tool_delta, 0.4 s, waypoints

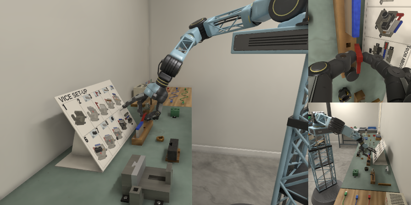R -49 299 866, -46 88 10, -86 -47 18, 6, tips 0 -17 175, 30 106 171, 0 12 177, -30 106 171. Base. Camera 401, 0 26 96, 100 0 0

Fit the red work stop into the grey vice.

R545528428503497499494t500513495i500490505m500482492r500490505
